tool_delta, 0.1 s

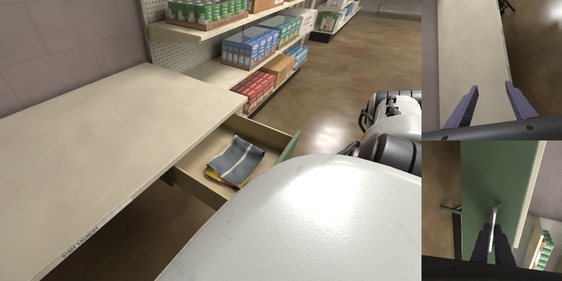R 267 594 452, -62 32 71, -23 -95 22, 12. L -408 313 -25, -24 73 64, 63 62 -47, 60. Base. Head -52 42. Camera 1332, 0 67 74, 100 0 0

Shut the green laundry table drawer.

R506511530499501504488 L500500501500500500500 B500500500
